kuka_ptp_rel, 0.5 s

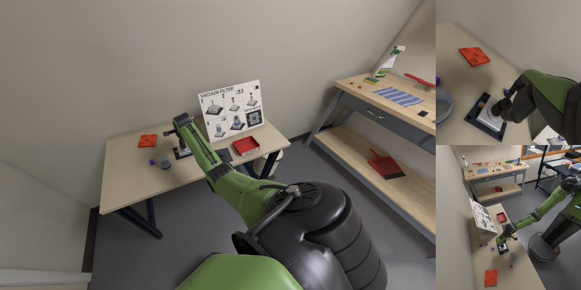R joints 39 8 69 -71 10, 687 -242 953, 0 0 -100, 97 -22 0, 17, tips 13 24 124, 16 69 125, 7 44 71, -10 41 62. Torso joints 791. Head -38 48. Camera 112 -49 1544, 53 -41 -74, -62 -79 0

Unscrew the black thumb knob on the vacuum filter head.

GRIP(0.0)
SET_thumb({thumb_x -2.4, thumb_y 19.1, thumb_z -5.1})
SET_index({index_x 2.9, index_y -18.8, index_z -5.4})
